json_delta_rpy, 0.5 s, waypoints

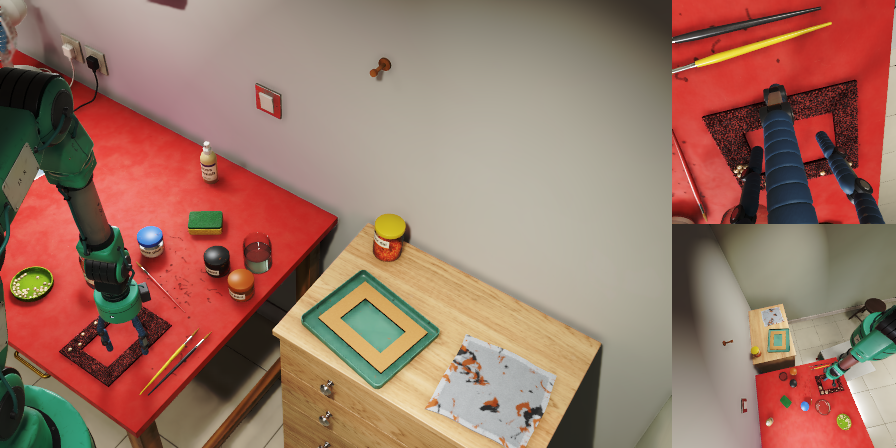R 478 135 45, 0 0 -100, -93 -37 1, 85. Camera -252 -751 1660, 61 28 -74, 46 -89 3

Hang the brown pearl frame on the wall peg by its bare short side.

{"arm": {"position": {"x": -1.8, "y": -0.9, "z": -34.0}, "rotation": {"roll": 0.2, "pitch": -0.3, "yaw": 0.0}}}
